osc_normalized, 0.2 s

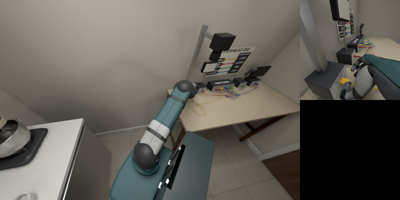R 30 -771 930, 47 -52 -71, -74 -67 0, 24, tips 16 20 106, 16 74 108, 6 44 74. Base. Head -59 47. Camera -19 104 1629, 36 -59 -73, -86 -52 0

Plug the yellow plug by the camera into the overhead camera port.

[-0.061, 0.190, 0.138, 0.008, 0.010, -0.030, 0.49, 0.000, 0.000, 0.000, 0.000, 0.000, 0.000, 0.000, 0.000, 0.000, 0.000, 0.000, 0.000, 0.000, 0.000]
